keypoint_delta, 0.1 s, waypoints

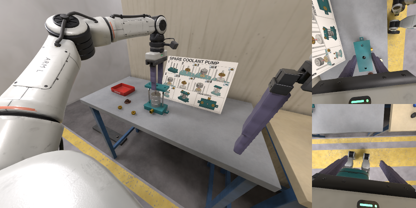R 204 164 66, 0 100 0, 78 0 -63, 128. L 5 238 521, 0 100 -1, -48 -1 -88, 58. Base. Camera 407, 0 57 82, 100 0 0

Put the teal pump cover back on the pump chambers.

R500500499 L494504509505501512495499492
